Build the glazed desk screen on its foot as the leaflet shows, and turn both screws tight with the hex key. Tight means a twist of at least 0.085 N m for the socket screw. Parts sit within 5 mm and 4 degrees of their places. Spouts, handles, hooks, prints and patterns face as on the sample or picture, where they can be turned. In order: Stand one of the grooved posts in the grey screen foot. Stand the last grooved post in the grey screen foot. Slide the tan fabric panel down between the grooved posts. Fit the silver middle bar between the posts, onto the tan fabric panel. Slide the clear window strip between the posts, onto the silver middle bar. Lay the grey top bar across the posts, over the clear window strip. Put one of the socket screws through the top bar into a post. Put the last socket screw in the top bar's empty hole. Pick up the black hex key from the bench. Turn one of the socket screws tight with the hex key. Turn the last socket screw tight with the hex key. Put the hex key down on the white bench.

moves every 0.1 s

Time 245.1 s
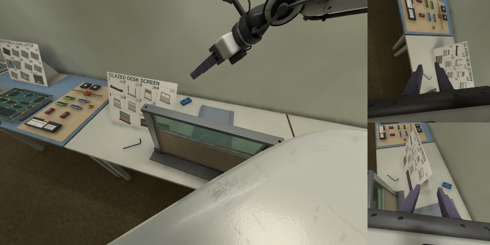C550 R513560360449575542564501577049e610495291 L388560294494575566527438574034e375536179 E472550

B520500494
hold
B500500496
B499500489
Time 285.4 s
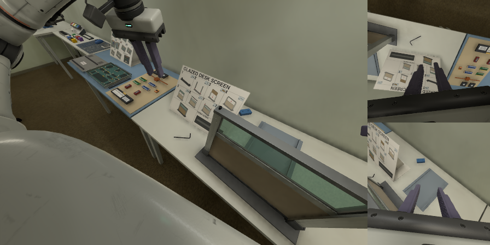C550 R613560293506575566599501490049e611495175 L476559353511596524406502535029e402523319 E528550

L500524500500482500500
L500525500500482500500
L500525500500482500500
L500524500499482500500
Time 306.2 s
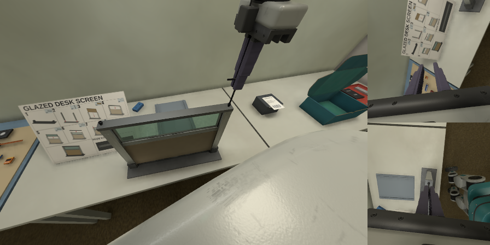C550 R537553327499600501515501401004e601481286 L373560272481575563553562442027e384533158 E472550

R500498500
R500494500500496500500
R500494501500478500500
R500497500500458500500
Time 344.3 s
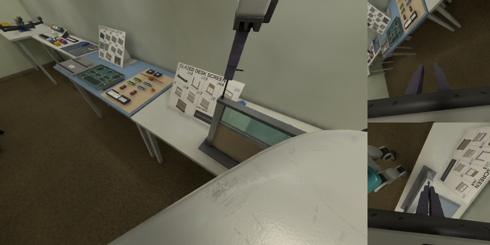C550 R533551336500600500519500598004e601501308 L373560272481575563553562442027e384533158 E472550

R500500499500447499500e499507505
R500500499500447500500
R500500500500447500500
R500500500500447500500
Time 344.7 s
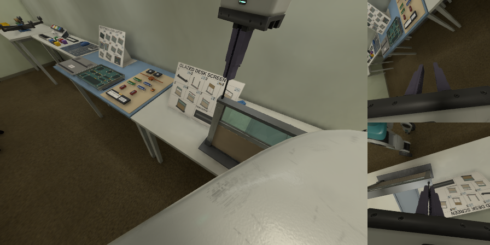C550 R533550336500600501450500587004e601504310 L373560272481575563553562442027e384533158 E472550

R500500500500447499500e499506505
R500500500500447499500
R500500500499447500500e500500500
R501500500499447500500
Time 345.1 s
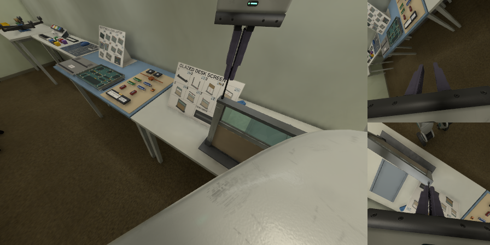C550 R534551336500600500401500513004e600505311 L373560272481575563553562442027e384533158 E472550

R500499500500447500500
R500500500500447500500e501499499
R500500500500451500500
R500500500500469500500
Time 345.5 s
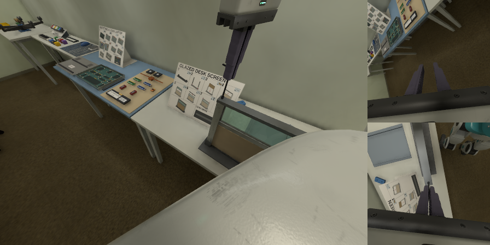C550 R534551336500600501418500443004e601506311 L373560272481575563553562442027e384533158 E472550

hold
hold
hold
R500504500
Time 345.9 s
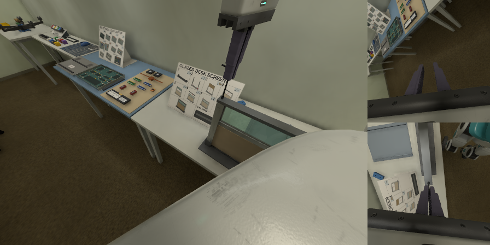C550 R534551336500600501420500440004e601506311 L373561272481575563553562442027e384533158 E472550

R500508501500502500500
R500506501500515500500
R500502500500531500500
R500502500500543500500
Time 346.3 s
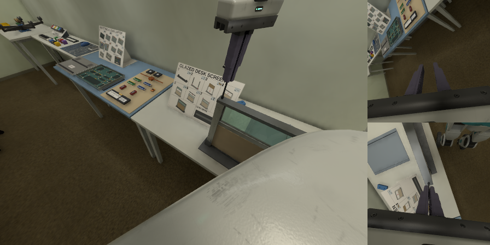C550 R534553336500600501408500460004e601505311 L373561272481575563553562442027e384533158 E472550

R500502500500551500500e500497498
R500502500500555500500
R500502500500555500500
R500502500500555500500e499494497
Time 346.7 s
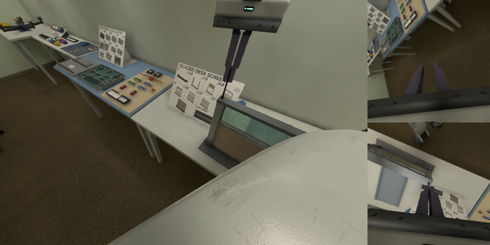C550 R533553336500600501412500547004e601503309 L373560272481575563553562442027e384533158 E472550

R500502500500555500500
R500502500500555500500
R500502500500555500500e499494496
R500502500500555500500
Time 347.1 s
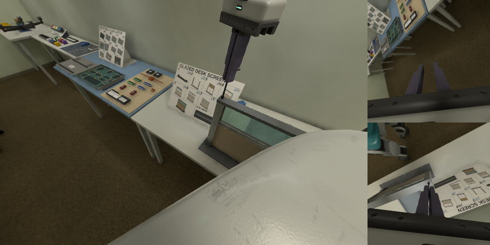C550 R533553336500600500466500594004e601500307 L373561272481575563553562442027e384533158 E472550

R500502500500556500500
R501502500500556500500e499493495
R501502500500555500500
R500502501500555500500
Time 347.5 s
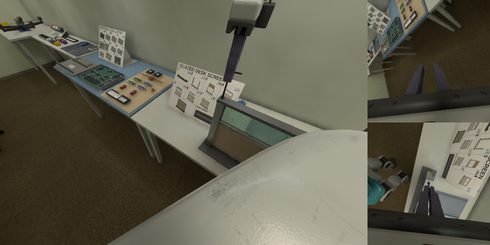C550 R533552336500600500556500583004e600496305 L373560272481575563553562442027e384533158 E472550

R500502500500555500500e499492495
R500502500500555500500
R501502500500555500500
R501502500500556500500
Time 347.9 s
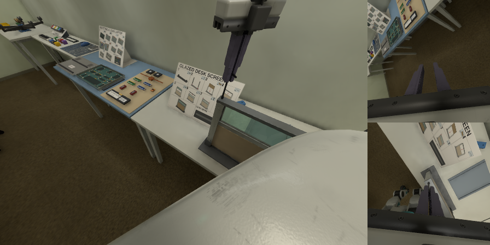C550 R534553337500600500599500514004e600492302 L373561272481575563553562442027e384533158 E472550

R500502500500556500500e497490491
R500502500500555500500
R501502500500555500500
R501502500500555500500
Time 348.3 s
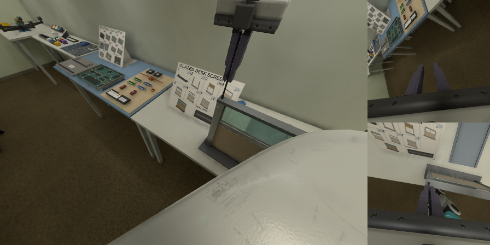C550 R534552337499600500583501444004e598486297 L373560272481575563553562442027e384533158 E472550

R500502500500555500500e495488491
R500502500500555500500e498494496
R501502500500552500500
R501502500500532500500
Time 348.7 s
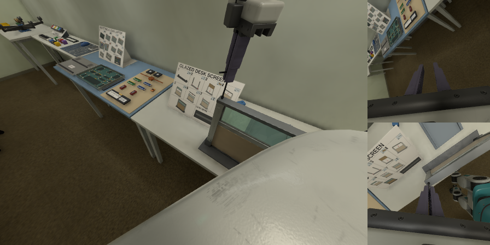C550 R534553337499600501516501401004e596482293 L373561272481575563553562442027e383533158 E472550

R500502500500511500500
R500502500
hold
hold
R500498500
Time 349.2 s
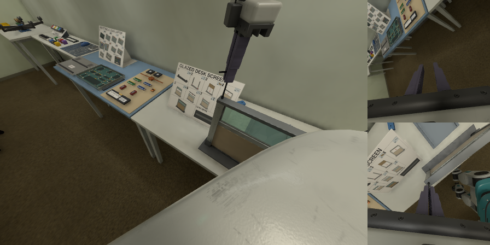C550 R534553336499600501507501400004e595481292 L373561272481575563553562442027e384533158 E472550

R500494500500497500500
R500494500500478500500e504508507
R500498500500457500500e508515513
R500500501500449500500
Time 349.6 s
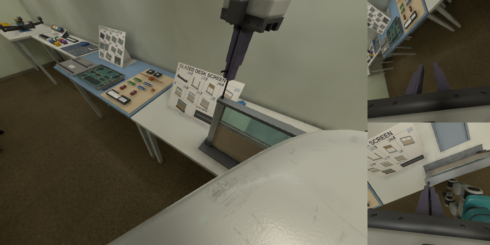C550 R534551336499600501548501412004e597484295 L373560272481575563553562442027e384533158 E472550

R500500501500447500500
R500500500500447500500
R500500500500447500500e504514512
R499500500500447500500
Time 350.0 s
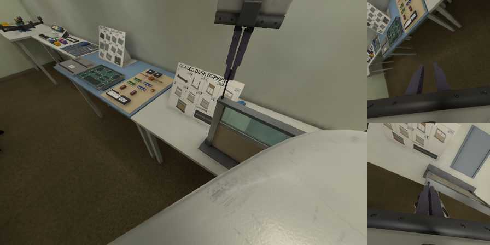C550 R534551336499600500597501475004e599490300 L373561272481575563553562442027e384533158 E472550

R499500500500447500500
R500500500500447500500e501512509
R500500500500447500500
R500500500500447500500
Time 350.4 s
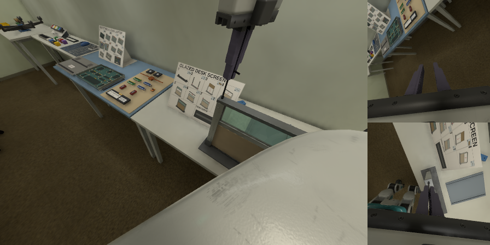C550 R534551337499600500590501544004e600495303 L373560272481575563553562442027e384533158 E472550

R499500499500447499500
R500500499500447499500e500509508
R500500500499447500500
R500501500499447500500
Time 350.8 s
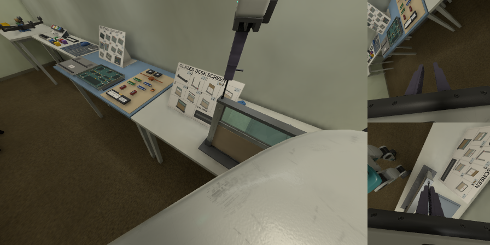C550 R533551336500600500519500598004e600498306 L373560272481575563553562442027e384533158 E472550

R500500500500447500500
R500500499500447500500e501509505
R500500499500447500500
R500500500500447500500
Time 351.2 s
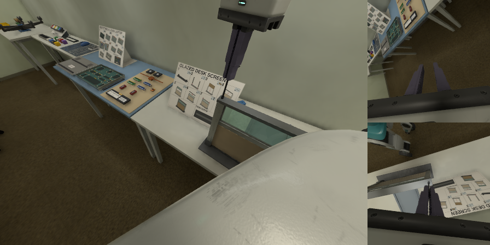C550 R533551336500600501442499581004e600501308 L373560272481575563553562442027e384533158 E472550

R500500500500447500500
R500500500499447499500e500508506
R500500500500447499500
R500500500500447500500
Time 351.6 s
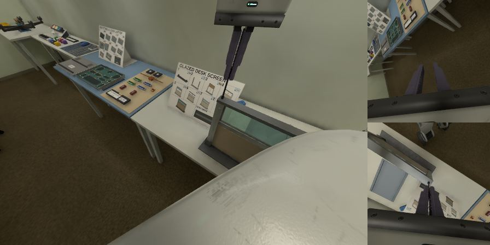C550 R533551336500600501401500514004e601504310 L373560272481575563553562442027e384533158 E472550

R501500500500447500500
R501500500500447500500e500507504
R500501500500450500500
R500505500500469500500
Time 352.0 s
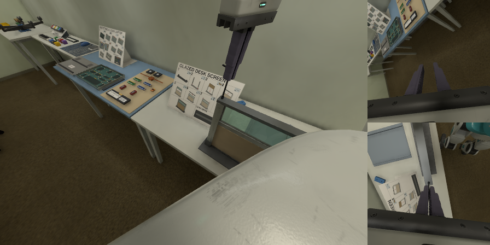C550 R534551336499600501418500443004e601507312 L373561272481575563553562442027e384533158 E472550

R500508500500492499500
R500505500500514499500
R500502500500531500500
R500502500500544500500e500498499
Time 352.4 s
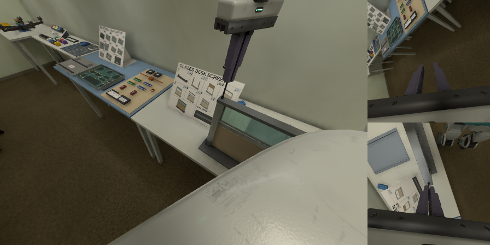C550 R534553336500600501405500468004e601507311 L373561272481575563553562442027e384533158 E472550

R500502500500552500500
R500502500500555500500
R500502500500555500500
R500502500500555500500e500497498
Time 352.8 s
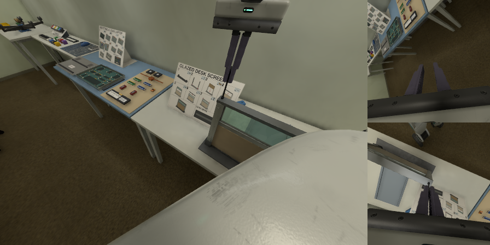C550 R533553336501600501412500547004e601504310 L373561272481575563553562442027e384533158 E472550

R500502501500556500500
R500502501500556500500
R500502500500556500500
R500502500500556501500e501496496
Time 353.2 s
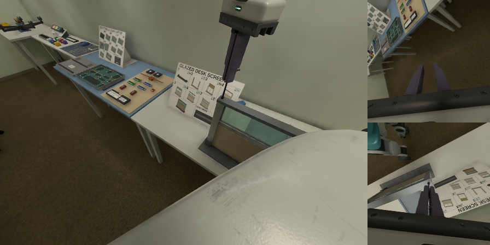C550 R533553336501600500476500597004e601501308 L373560272481575563553562442027e384533158 E472550

R500502500500555501500
R501502500500555500500
R500502500500556500500e500494496
R500502500500556500500
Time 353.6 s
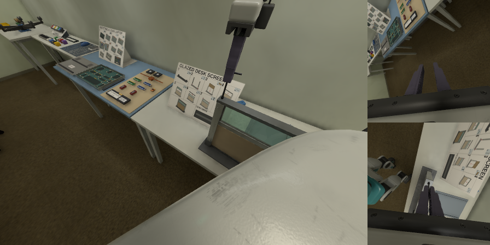C550 R533553336500600500547500588004e601499307 L373560272481575563553562442027e384533158 E472550

R500502501500556500500
R500502501500556500500
R501502500500555500500e500494494
R501503500500555500500
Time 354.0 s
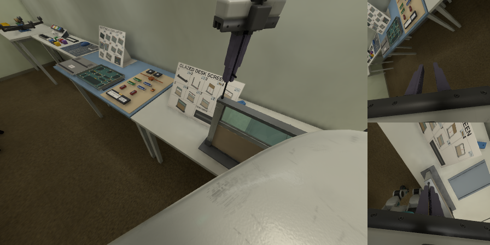C550 R533553337500600500599500515004e600495304 L373560272481575563553562442027e384533158 E472550

R500503500500556500500
R500503500500556500500e499490492
R501503500500556500500
R501503500500556500500
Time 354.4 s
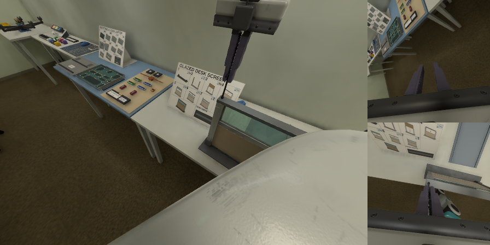C550 R534553337499600500577501436004e599490300 L373560272481575563553562442027e383533158 E472550

R501503500500556500500e496488490
R500503500500556500500
R500503500500552500500
R501503500500532500500
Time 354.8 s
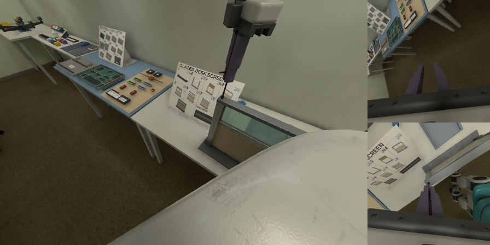C550 R534553336500600501511501401004e597484295 L373560272481575563553562442027e384533158 E472550

R501503500500512500500
hold
hold
R500498500
R500494500500496500500
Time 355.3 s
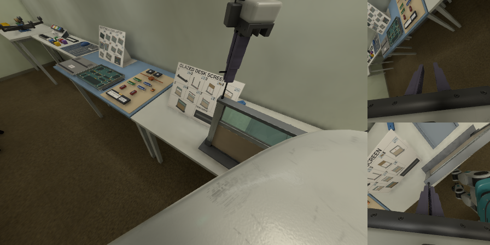C550 R534552336500600501506501400004e596483294 L373560272481575563553562442027e384533158 E472550

R500494501500477500500e505508507
R500498500500458500500
R500501501499449500500
R500500501499447500500
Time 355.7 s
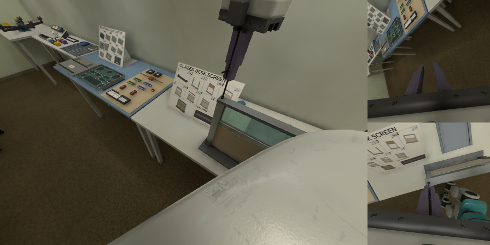C550 R534551336499600500557501418004e598487298 L373560272481575563553562442027e383533158 E472550

R499499500500447500500e505514511
R499500500500447500500
R500501500500447500500
R500500500500447500500
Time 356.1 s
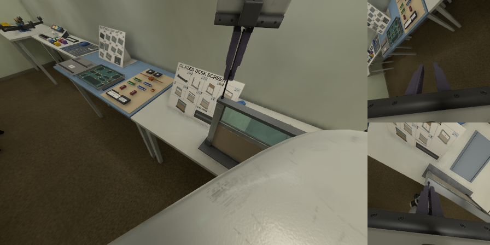C550 R534551337500600500599500485004e600493302 L373560272481575563553562442027e384533158 E472550

R500500499500447500500e502511508
R500500500500447500500
R499500500499447500500
R500500500499447500500
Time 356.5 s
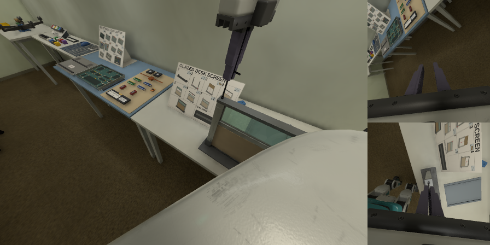C550 R533551336500600500579500562004e600496305 L373560272481575563553562442027e384533158 E472550

R500500500500447500500e501510507
R500500500500447500500
R500500500500447500500
R500500499500447500500
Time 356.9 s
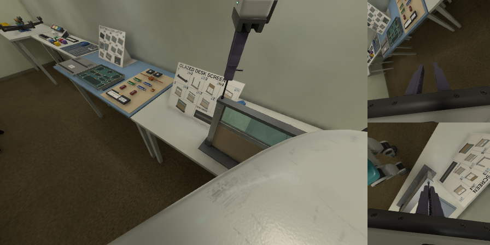C550 R533551336500600500519500598004e600500307 L373560272481575563553562442027e384533158 E472550

R500500499500447500500e500508506
R500500500499447500500
R500501500499447500500
R500500500500447500500
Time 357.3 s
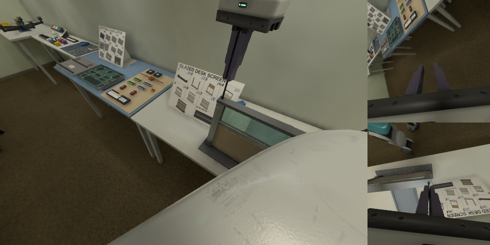C550 R533551336500600500434500575004e601503309 L373561272481575563553562442027e384533158 E472550

R500500500500447500500e499507504
R500500500500447500500
R500500500500447499500
R500500500500447499500
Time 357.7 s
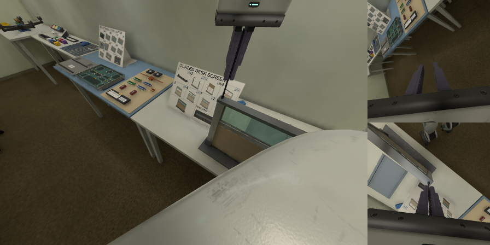C550 R533551336500600501400500503004e601505311 L373560272481575563553562442027e383533158 E472550

R500500500500447500500
R501501500500451500500
R501504500500469500500
R500508500500492500500
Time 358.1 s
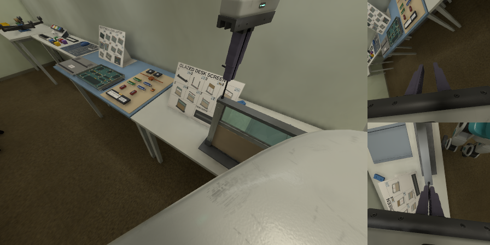C550 R534552336500600501420500440004e601507311 L373560272481575563553562442027e383533158 E472550

R499506500500514500500
R500502500500531500500
R500502500500544500500
R500502500500552500500
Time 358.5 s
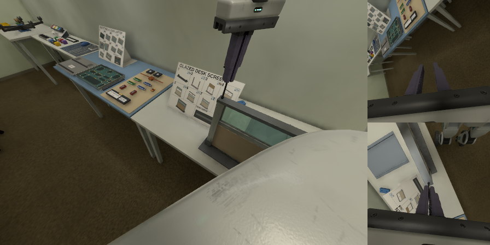C550 R533553336500600501403500477004e601505310 L373560272481575563553562442027e384533158 E472550

R500502500500555500500e500495498
R500502500500555500500
R500502500500555500500
R500503500500556500500e500495496
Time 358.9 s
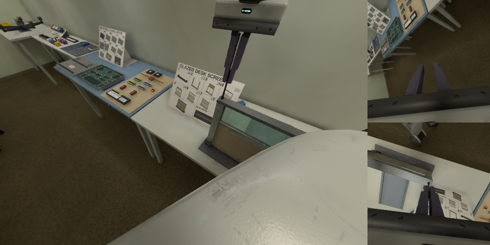C550 R533553336501600501412500547004e601503309 L373561272481575563553562442027e384533158 E472550

R500503500500556500500
R500503500500556500500
R500503501500555500500e500494496
R500503500500555500500
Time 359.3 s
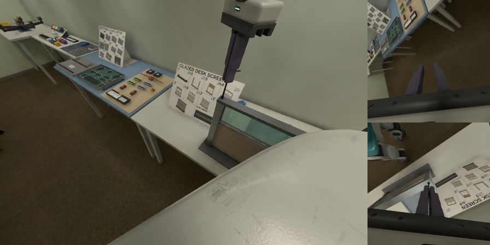C550 R533553336501600500486500599004e600499307 L373560272481575563553562442027e384533158 E472550

R500503500500556500500
R501503500500556500500e501494495
R501503500500556501500
R501503500500556500500
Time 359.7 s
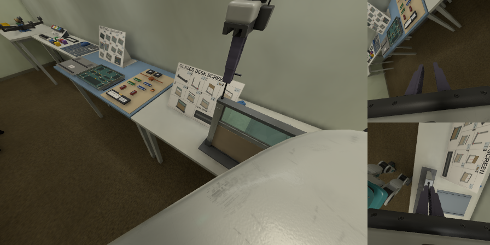C550 R533553336500600500556500583004e601496305 L373561272481575563553562442027e384533158 E472550

R500503500500555500500e498491494
R500503500500555500500
R500503500500556500500
R501503500500556500500e498490491
